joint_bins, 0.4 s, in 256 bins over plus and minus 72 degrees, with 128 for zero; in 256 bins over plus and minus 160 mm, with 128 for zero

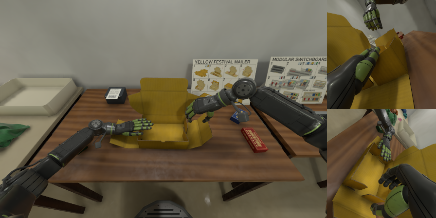R joints 65 55 -62 107 98 -66 -43, 452 -155 162, 14 4 -99, 7 100 5, 48, tips 15 15 124, 21 78 126, 4 78 125, -13 79 121, -27 81 109. L joints 32 41 -45 74 129 -62 -87, 460 130 6, 0 -60 -80, -18 79 -59, 28, tips 51 -105 74, 27 -143 97, 4 -154 102, -18 -145 97, -40 -125 82. Torso joints 393. Base. Head 0 45. Camera 101 0 584, 71 0 -71, 0 -100 0

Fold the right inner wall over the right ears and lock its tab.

107 144 145 105 173 120 83 130 128 128 128 128 128 128 128 128 128 128 128 128 128 128 128 128 128 128 128 128 128 128 87 127 128 128 128 128 128 128 128 128 128 128 128 128 129 129 128 128 128 128 128 128
